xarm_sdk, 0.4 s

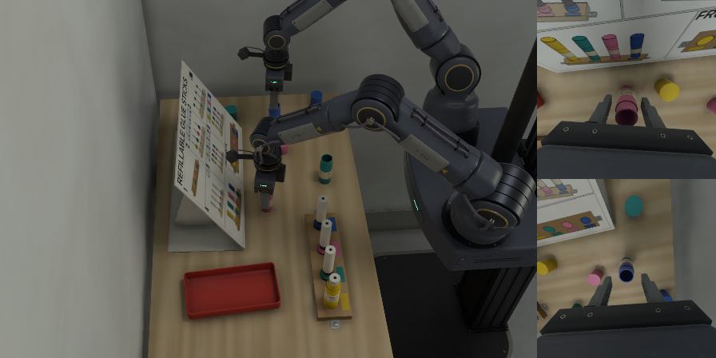R 498 -331 117, 0 0 -100, -15 -99 0, 52. L 542 -36 52, 0 0 -100, -23 -97 0, 52. Base. Camera 636 1059 1430, -6 -64 -77, -100 7 1
right.set_servo_cartesian([498.1, -331.0, 116.5, -179.8, 0.0, -8.5])
right.set_gripper_position(404)
left.set_servo_cartesian([541.7, -36.1, 51.8, -179.9, 0.0, -13.2])
left.set_gripper_position(402)
base.move(0.0, 0.0, 0.0)

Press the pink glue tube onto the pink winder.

left.set_servo_cartesian([541.6, -36.1, 51.8, -179.9, 0.0, -13.2])
left.set_gripper_position(93)
base.move(0.0, -0.1, 0.0)
